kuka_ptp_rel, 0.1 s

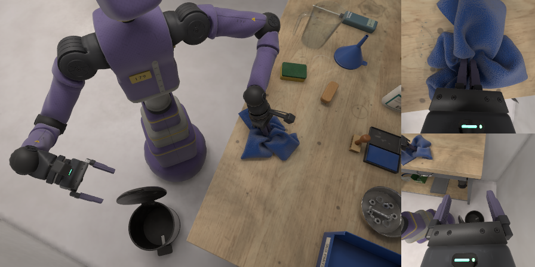R joints 18 44 18 117 -88 82 -38, 364 -203 1110, 54 72 -45, 83 -54 13, 68. L joints 25 78 -45 119 -141 69 80, 331 322 926, 41 26 -88, 54 -84 0, 5. Torso joints 418. Camera 548 -5 1723, -34 12 -93, 36 93 -1

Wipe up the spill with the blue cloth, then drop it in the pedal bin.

R: PTP_REL {A1 -0.11, A2 -0.01, A3 0.10, A4 0.22, A5 0.02, A6 0.00, A7 0.10}
L: PTP_REL {A1 -0.39, A2 2.29, A3 0.39, A4 0.27, A5 1.58, A6 -1.52, A7 -0.39}
L: GRIP(4.2)
